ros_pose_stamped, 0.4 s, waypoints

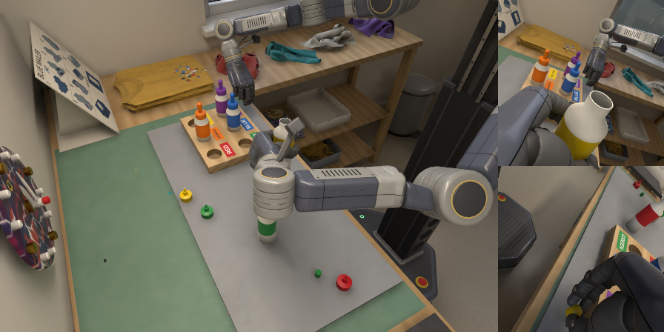R 373 -479 49, 0 1 -100, 0 100 1, 6, tips 16 35 124, 24 56 126, 7 56 126, -10 40 63, -21 39 56. L 484 -38 233, -82 -29 -50, -34 94 0, 18, tips 15 -28 124, 23 -59 125, 6 -63 125, -10 -43 56, -22 -42 51. Base. Camera 804 423 731, -31 -63 -71, -89 45 -1
right_pose: {position: {x: 0.3733, y: -0.4791, z: 0.0491}, orientation: {x: 0.000, y: 1.000, z: 0.004, w: 0.001}}
right_gripper: {position: 0.0060}
right_thumb: {thumb_x: 0.0156, thumb_y: 0.0355, thumb_z: 0.1243}
right_index: {index_x: 0.0239, index_y: 0.0565, index_z: 0.1258}
right_middle: {middle_x: 0.0065, middle_y: 0.0564, middle_z: 0.1259}
right_ring: {ring_x: -0.0096, ring_y: 0.0402, ring_z: 0.0628}
right_little: {little_x: -0.0208, little_y: 0.0393, little_z: 0.0565}
left_pose: {position: {x: 0.4837, y: -0.0379, z: 0.2332}, orientation: {x: 0.151, y: -0.852, z: 0.085, w: 0.495}}
left_gripper: {position: 0.0180}
left_thumb: {thumb_x: 0.0146, thumb_y: -0.0278, thumb_z: 0.1237}
left_index: {index_x: 0.0234, index_y: -0.0589, index_z: 0.1249}
left_middle: {middle_x: 0.0060, middle_y: -0.0625, middle_z: 0.1250}
left_ring: {ring_x: -0.0097, ring_y: -0.0425, ring_z: 0.0561}
left_little: {little_x: -0.0220, little_y: -0.0416, little_z: 0.0512}
base: {forward: 0.0000, left: 0.0000, turn_left: 0.000}

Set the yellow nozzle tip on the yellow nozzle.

right_pose: {position: {x: 0.3904, y: -0.4640, z: 0.1487}, orientation: {x: 0.027, y: 1.000, z: 0.003, w: 0.002}}
right_gripper: {position: 0.0000}
right_thumb: {thumb_x: 0.0163, thumb_y: 0.0439, thumb_z: 0.1215}
right_index: {index_x: 0.0229, index_y: 0.0514, index_z: 0.1238}
right_middle: {middle_x: 0.0059, middle_y: 0.0510, middle_z: 0.1234}
right_ring: {ring_x: -0.0095, ring_y: 0.0401, ring_z: 0.0582}
right_little: {little_x: -0.0205, little_y: 0.0393, little_z: 0.0529}
left_pose: {position: {x: 0.4834, y: -0.0377, z: 0.2332}, orientation: {x: 0.151, y: -0.852, z: 0.085, w: 0.495}}
left_gripper: {position: 0.0030}
left_thumb: {thumb_x: 0.0151, thumb_y: -0.0365, thumb_z: 0.1224}
left_index: {index_x: 0.0232, index_y: -0.0546, index_z: 0.1235}
left_middle: {middle_x: 0.0058, middle_y: -0.0573, middle_z: 0.1228}
left_ring: {ring_x: -0.0099, ring_y: -0.0422, ring_z: 0.0561}
left_little: {little_x: -0.0214, little_y: -0.0411, little_z: 0.0518}
base: {forward: 0.0001, left: -0.0002, turn_left: 0.000}
